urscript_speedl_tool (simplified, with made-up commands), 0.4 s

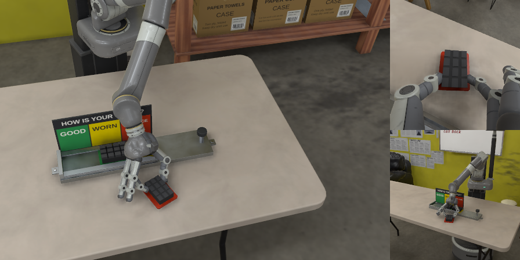R -74 1271 938, 34 80 -50, -79 -5 -61, 50, tips 0 -39 176, 30 111 168, 0 35 178, -30 112 167. Base. Camera 1301, 4 73 68, 100 -5 0

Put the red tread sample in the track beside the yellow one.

speedl(in_tool([0.019, -0.002, -0.026, -0.15, -0.02, 0.20]), a=5)
rq_move(196)
set_thumb([0.000, 0.000, 0.000])
set_index([0.000, -0.019, 0.009])
set_middle([0.000, 0.000, 0.000])
set_ring([0.000, -0.017, 0.007])
set_base([0.000, 0.000, 0.000])
